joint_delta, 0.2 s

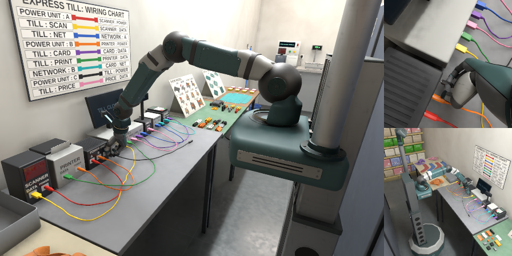R joints 3 71 71 24 102, 715 -4 832, 34 57 -75, -6 -78 -62, 0, tips 17 37 106, 19 56 107, 7 45 63. Torso joints 751. Base. Camera 22 709 1343, 36 -86 -36, -91 -40 5

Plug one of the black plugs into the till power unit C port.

R500508479510499500t505526480i507474479m500500500 B500500500
